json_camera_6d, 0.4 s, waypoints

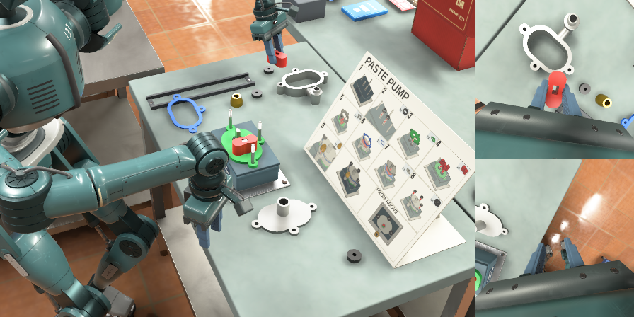R -54 147 1173, 0 74 67, -45 60 -66, 37. L 113 -295 1737, 25 83 50, -63 53 -57, 27. Base. Camera 1044, 0 -74 -68
{"right": {"position": [-0.054, 0.147, 1.173], "rotation": [0.895, 0.300, -0.331, -0.447, 0.601, -0.662], "gripper": 0.037}, "left": {"position": [0.113, -0.295, 1.737], "rotation": [0.736, 0.172, -0.655, -0.630, 0.529, -0.569], "gripper": 0.027}, "base": [0.000, 0.000, 0.000]}

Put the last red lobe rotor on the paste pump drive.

{"right": {"position": [-0.054, 0.147, 1.173], "rotation": [0.895, 0.300, -0.331, -0.447, 0.601, -0.663], "gripper": 0.037}, "left": {"position": [0.067, -0.226, 1.612], "rotation": [0.604, 0.261, -0.753, -0.771, 0.430, -0.470], "gripper": 0.000}, "base": [0.000, 0.000, 0.000]}
